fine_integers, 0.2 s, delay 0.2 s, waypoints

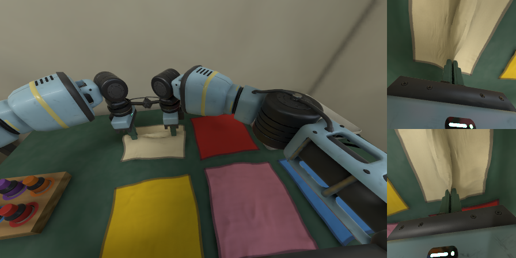R 593 41 52, 0 2 -100, 100 2 0, 2. L 587 196 53, 0 0 -100, -100 -4 0, 2. Base. Head -5 45. Camera 218 -7 441, 70 -6 -71, -9 -100 0
59285,4074,5242,-21915,-22330,-168,209,58697,19634,5261,22606,-21762,-49,208,0,0,0,-885,7855

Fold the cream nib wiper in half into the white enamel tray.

59285,4074,9242,-21960,-22372,-136,0,58697,19634,9261,22566,-21842,-27,0,-1,10,0,-853,7850
